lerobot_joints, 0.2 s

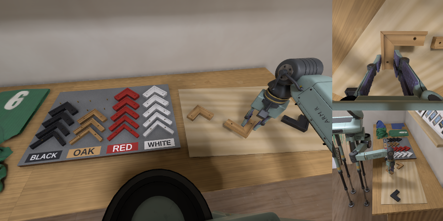R joints 111 96 -79 106 -81 99 -131, 486 -400 79, 0 0 -100, 79 61 0, 29. Torso joints 621. Base. Head -8 50. Camera 232 -11 526, 64 -9 -77, -14 -99 0
{"j1.pos": 110.5, "j2.pos": 95.7, "j3.pos": -78.7, "j4.pos": 106.4, "j5.pos": -81.3, "j6.pos": 98.9, "j7.pos": -130.8, "grip.pos": 24, "t1.pos": 620.6, "forward.pos": 0.0, "left.pos": 0.0, "turn_left.pos": 0.0, "pan.pos": -8.1, "tilt.pos": 49.9}

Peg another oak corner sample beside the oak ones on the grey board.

{"j1.pos": 109.7, "j2.pos": 100.3, "j3.pos": -79.5, "j4.pos": 110.9, "j5.pos": -76.7, "j6.pos": 95.7, "j7.pos": -115.5, "grip.pos": 18, "t1.pos": 620.8, "forward.pos": 0.0, "left.pos": -0.1, "turn_left.pos": 0.0, "pan.pos": -8.0, "tilt.pos": 49.9}
